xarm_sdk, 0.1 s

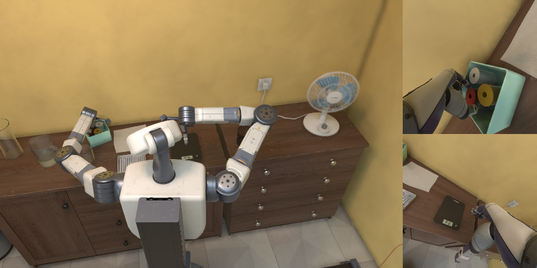R 448 -54 282, 0 0 -100, 100 0 0, 96, tips 15 -12 123, 21 106 124, 4 106 125, -13 107 122, -28 104 102. L 721 520 79, 0 37 -93, -100 -1 0, 23, tips 15 -21 124, 15 -73 125, 6 -45 62, -10 -43 56, -22 -42 50. Base. Camera -705 -156 1343, 73 2 -68, 1 -100 -2
right.set_servo_cartesian([448.1, -53.8, 282.3, -180.0, 0.0, 90.0])
right.set_gripper_position(850)
right.move_thumb(14.9, -12.0, 123.1)
right.move_index(21.1, 105.6, 124.2)
right.move_middle(3.9, 106.3, 125.3)
right.move_ring(-12.6, 106.7, 121.6)
right.move_little(-28.1, 104.3, 102.2)
left.set_servo_cartesian([720.5, 520.5, 78.7, 179.9, 22.0, -89.5])
left.set_gripper_position(206)
left.move_thumb(14.7, -20.7, 124.0)
left.move_index(14.8, -73.3, 125.0)
left.move_middle(6.2, -44.8, 62.5)
left.move_ring(-10.0, -43.1, 55.9)
left.move_little(-22.0, -41.8, 50.4)
base.move(0.0, 0.0, 0.0)

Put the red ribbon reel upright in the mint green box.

right.set_servo_cartesian([448.0, -53.8, 282.3, -180.0, -0.1, 90.0])
left.set_servo_cartesian([720.7, 521.1, 77.3, 179.9, 22.0, -89.5])
left.set_gripper_position(72)
left.move_thumb(14.9, -25.8, 122.9)
left.move_index(15.7, -67.3, 124.0)
left.move_middle(6.3, -44.8, 62.4)
left.move_ring(-10.1, -43.4, 55.9)
left.move_little(-21.6, -41.9, 50.3)
base.move(0.0, -0.1, 0.0)
